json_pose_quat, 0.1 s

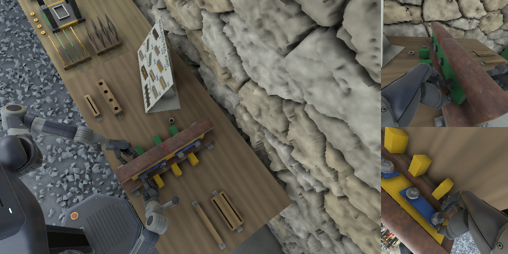R 408 -20 83, 3 99 -11, 25 -12 -96, 36, tips 15 21 124, 24 72 125, 6 72 126, -10 40 66, -21 39 60. L 393 104 89, 1 -71 -71, -100 -1 0, 9, tips 15 -30 124, 15 -64 125, 6 -43 74, -10 -40 66, -21 -39 60. Base. Camera 375 -294 1286, 27 30 -91, 83 -55 7
{"right": {"position": [0.408, -0.020, 0.083], "rotation": [0.659, -0.742, -0.082, -0.093], "gripper": 0.036, "thumb": [0.015, 0.021, 0.124], "index": [0.024, 0.072, 0.125], "middle": [0.006, 0.072, 0.126], "ring": [-0.010, 0.040, 0.066], "little": [-0.021, 0.039, 0.060]}, "left": {"position": [0.393, 0.104, 0.089], "rotation": [0.269, 0.655, -0.652, 0.272], "gripper": 0.009, "thumb": [0.015, -0.030, 0.124], "index": [0.015, -0.064, 0.125], "middle": [0.006, -0.043, 0.074], "ring": [-0.010, -0.040, 0.066], "little": [-0.021, -0.039, 0.060]}, "base": [0.000, 0.000, 0.000]}

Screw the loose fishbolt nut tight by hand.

{"right": {"position": [0.409, -0.019, 0.083], "rotation": [0.637, -0.717, -0.188, -0.213], "gripper": 0.035, "little": [-0.021, 0.039, 0.059]}, "left": {"position": [0.393, 0.103, 0.089], "rotation": [0.269, 0.654, -0.652, 0.272], "thumb": [0.015, -0.030, 0.125], "index": [0.015, -0.064, 0.126], "middle": [0.006, -0.043, 0.075], "ring": [-0.010, -0.040, 0.067], "little": [-0.021, -0.038, 0.059]}}
